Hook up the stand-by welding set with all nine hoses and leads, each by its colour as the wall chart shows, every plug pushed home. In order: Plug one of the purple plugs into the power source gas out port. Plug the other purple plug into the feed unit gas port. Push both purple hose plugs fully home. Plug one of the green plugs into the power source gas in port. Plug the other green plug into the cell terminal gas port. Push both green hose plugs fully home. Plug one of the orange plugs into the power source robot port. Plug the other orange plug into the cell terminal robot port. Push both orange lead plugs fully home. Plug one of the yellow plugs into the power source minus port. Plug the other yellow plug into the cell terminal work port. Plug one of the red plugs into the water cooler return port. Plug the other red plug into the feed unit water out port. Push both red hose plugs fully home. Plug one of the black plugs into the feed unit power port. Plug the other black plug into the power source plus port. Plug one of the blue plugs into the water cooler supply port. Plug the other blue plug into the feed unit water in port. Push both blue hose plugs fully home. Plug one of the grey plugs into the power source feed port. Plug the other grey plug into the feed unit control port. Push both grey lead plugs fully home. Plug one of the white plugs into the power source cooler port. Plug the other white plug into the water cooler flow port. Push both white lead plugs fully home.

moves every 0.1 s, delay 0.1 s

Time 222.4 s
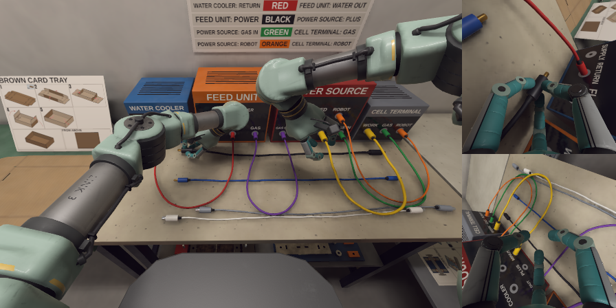C545 R562590348565576501424565499036t500474647i523513646m477513647e581519314 L461623380429570512431428512015t500513644i516493646m485492645e454565324 E500545

Lt500495498i481505490m518505491
hold
hold
R498498499 L496490494i481505490m518504491
R497498500 L493482491500499500500
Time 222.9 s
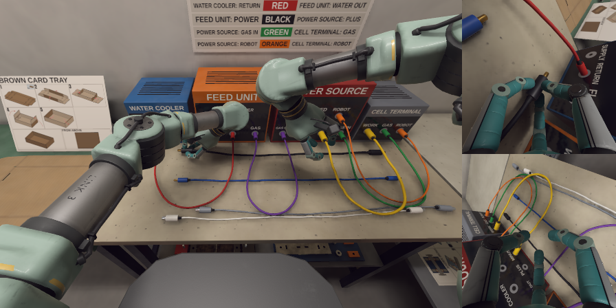C545 R562590348565576501424565499036t500474647i523513646m477513647e581519314 L461623380429570512431428512016t500513645i516492646m485492646e454565324 E500545

R494497501 L487474487t500496498
R490495501 L480469485500498499500
R486492502e491501503 L471468483500498499500e465466502
R482489503500499500500e484499504 L462468482500497499500t500497499e460463499
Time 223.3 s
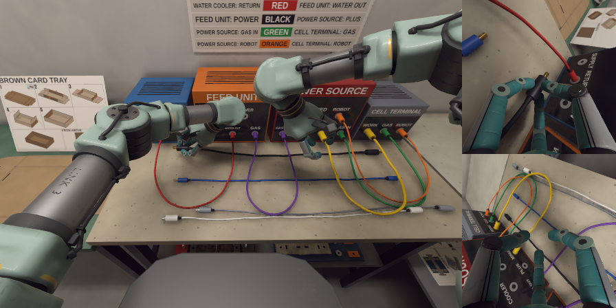C545 R560589348565576501424565499036t500474647i523513646m477513647e580518315 L457616377429570512431428511016t500513644i516492646m485492646e448560325 E500545

R479486505 L454472482500496500500i480505490
R477484506500499500500 L447476483499495500500
R475482507500498500500 L443480483499495500500
R474483507 L441483484499495500500t500497499m518504491
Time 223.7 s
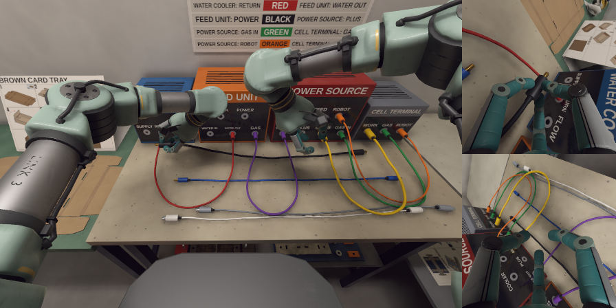C545 R555585350565576502424565498036t500474647i523513646m477513647e575517315 L444608372429570509431429508016t500513645i516492646m485492646e435548324 E500545

R472485507500498500500 L441486483500496500500
R472488507500498500500 L440487482500495500500i480505489
R472491507 L440490481500495500500t500498499e450496482
R471494507500498500500 L440491480500495500500e450501480
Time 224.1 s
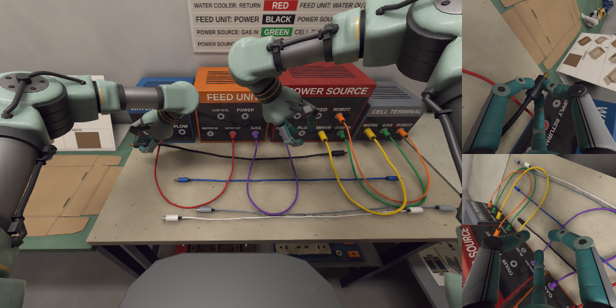C545 R546581353565576503424565496036t500474647i523513646m477513647e567514316 L426604367429570506430429505016t500513645i516492646m485492646e419542320 E500545

R471496507500498500500 L441492479500496500500m519504491
R471498508500497500500 L441493478500496500500
R471499508 L441493478500495500500i479504489
R471500508500497501500 L442493478500495501500
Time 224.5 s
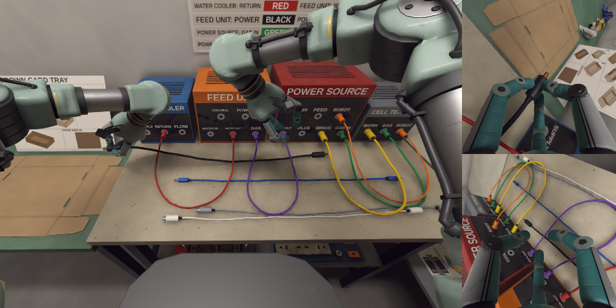C545 R536581356565576504424565494036t500474647i523513646m477513647e556515317 L405602360429570502430429501016t500513645i516492646m485491646e399542311 E500545

R473501507 L442493478499495501500t500499500
R475502507 L442494478499495501500m519504490
R477504506501498500500 L442495478500495500500
R479507506 L442496478500495500500e462514466
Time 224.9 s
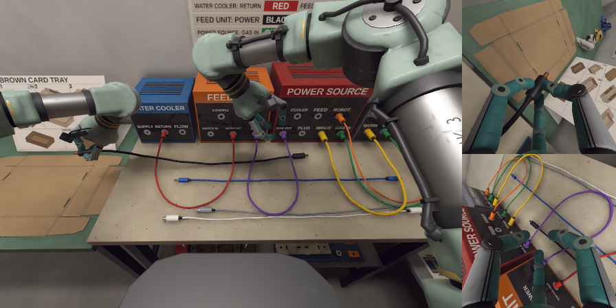C545 R529581358564577505424564493036t500474647i523513646m477513647e550517318 L390601355429570498430428499016t500513645i515492646m485491646e390542304 E500545

R482510505501498500500 L442496478500496500500
R485512504 L442497477500496501500
R487513503 L443497478500496501500
R488514502500499500500e486522506 L445497479500496501500
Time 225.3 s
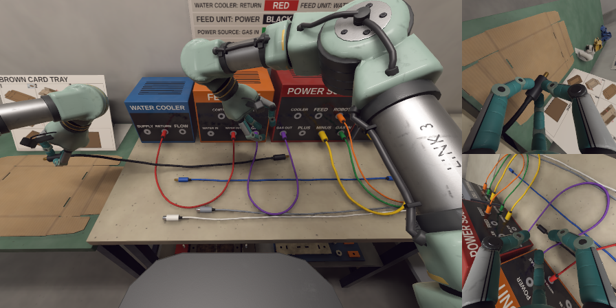C545 R523584360564576507424565492036t500474647i523513646m477513647e544520319 L372600348429570495430429495016t500513645i515492646m485491646e379545293 E500545

R489513502e489520504 L451498481500496500500
R491511502500499500500 L458498484500497500500
R494508501 L469498487i479505489
R496505500 L478498491501498500500
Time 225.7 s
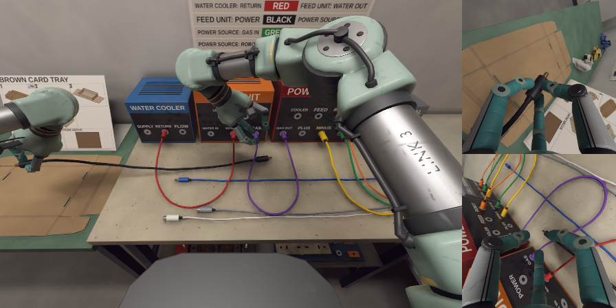C545 R520588361564576507424565491036t500474647i523513646m477513647e540525320 L357600343429570492430429493016t500513645i515492646m485491646e371548284 E500545

L488498494
Lm520504490
R501499499
hold
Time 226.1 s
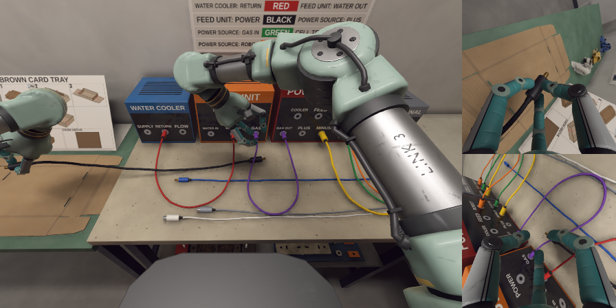C545 R519590362564576507424565491036t500474647i523513646m477513647e539527320 L352600342429570492430429491016t500513645i516492646m485491646e369550281 E500545

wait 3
R503499499 L503498499
hold
L503497500
hold
L502497499
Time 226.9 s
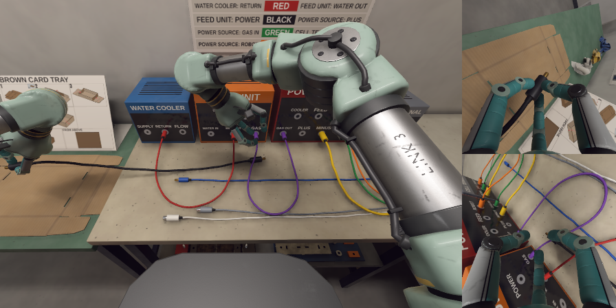C545 R519590362564576507424565491036t500474647i523513646m477513647e539527320 L352600342429570492430429491016t500513645i516492646m485491646e369549281 E500545

hold
hold
B500502500
B500509500
B500521500
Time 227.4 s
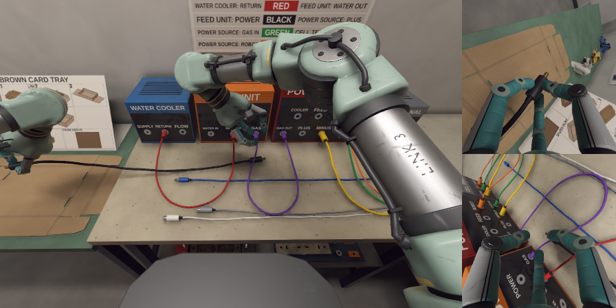C545 R519590362564576507424565491036t500474647i523513646m477513647e539527320 L352600342429570492430429491016t500513645i516492646m485491646e369549281 E500545

B500535500
B500546500
B500553501
R497498498 B500556501
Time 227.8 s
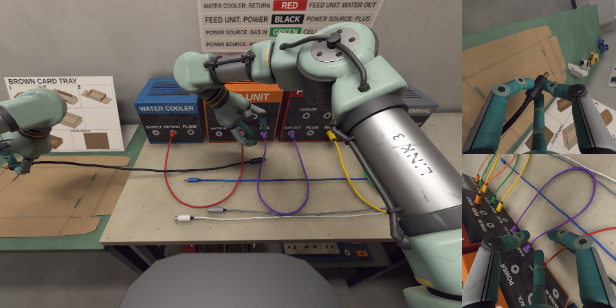C545 R518590362564577507424564491036t500474647i523513646m477513647e537527320 L352600342429570492431428491016t500513645i516492646m485491646e367550281 E500545

B500556501
B500552500
B500545500
B500534500
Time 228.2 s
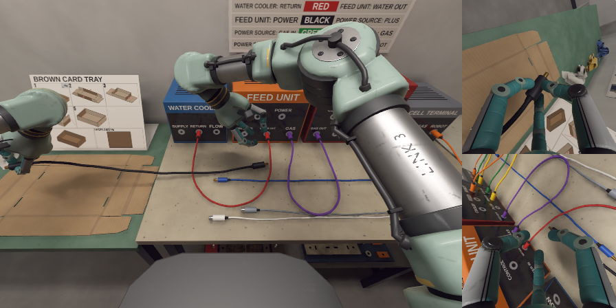C545 R519590362564576507424565491036t500474647i523513646m477513647e540527320 L353601342429570492430429491016t500513645i516492646m485491646e370549281 E500545

B500521501
hold
hold
hold
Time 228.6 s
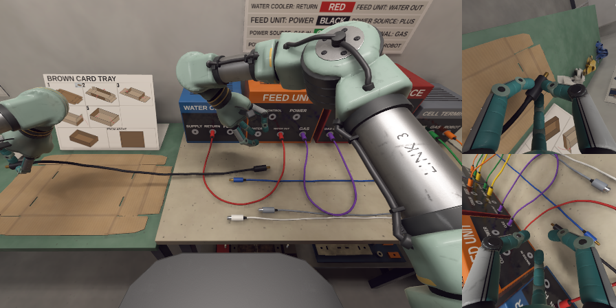C545 R520590362564576507424565491036t500474647i523513646m477513647e542527320 L354601342429570492430429491016t500513645i516492646m485491646e371549281 E500545

hold
hold
hold
hold
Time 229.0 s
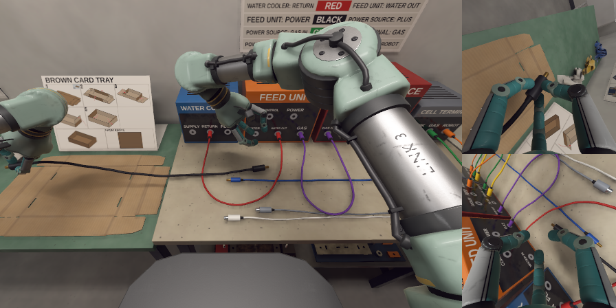C545 R519590362564576507424565491036t500474647i523513646m477513647e539527320 L352600342429570491430429491016t500513645i516492646m485491646e369550281 E500545

hold
hold
L503497499
hold
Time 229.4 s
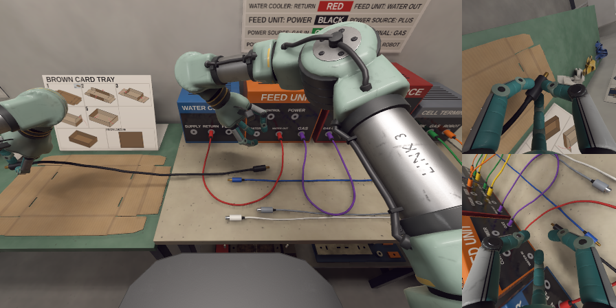C545 R519590362564576507424565491036t500474647i523513646m477513647e539527320 L353600342429570492430429491016t500513645i516492646m485491646e369549281 E500545

hold
hold
hold
hold
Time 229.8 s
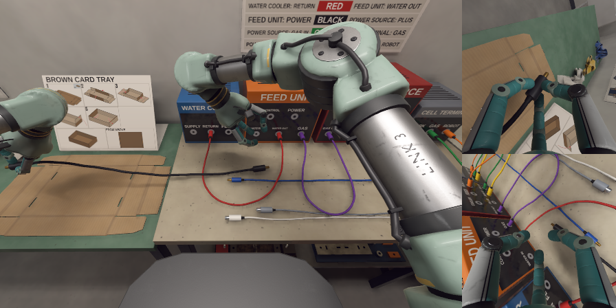C545 R519590362564576507424565491036t500474647i523513646m477513647e539527320 L353600342429570492430429491016t500513645i516492646m485491646e369549281 E500545

R503506495500499500500
R503514491500498500500
R503526486500497500500
R503535484500497501500
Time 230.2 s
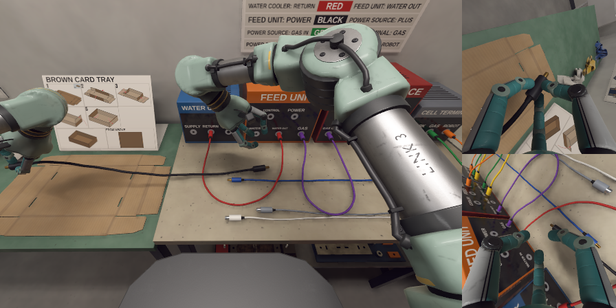C545 R519593360564576508424565490036t500474647i523513646m477513647e541528321 L353600342429570492430429491016t500513645i516492646m485491646e369549281 E500545

R503543484500496501500
R504548486
R504546488500497500500
R503541491501497500500
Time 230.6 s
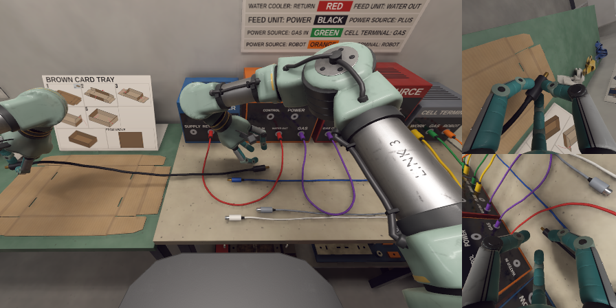C545 R520605357564577510424564488036t500474647i523513646m477513647e543534323 L353600342429570492430429491016t500513645i516492646m485491646e369549281 E500545

R502530493
R502521496
R502512497
hold
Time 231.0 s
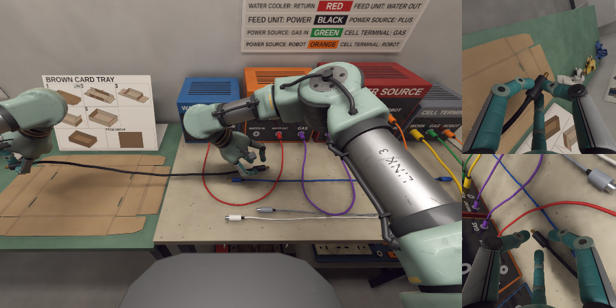C545 R521615355563576512425565486036t500474647i523513646m477513647e544542324 L353600342429570492430429491016t500513645i516492646m485491646e369549281 E500545

hold
hold
hold
R503503504t500503500i497499500m503499500
R506508509t500504498i495498498m505497498e503518502
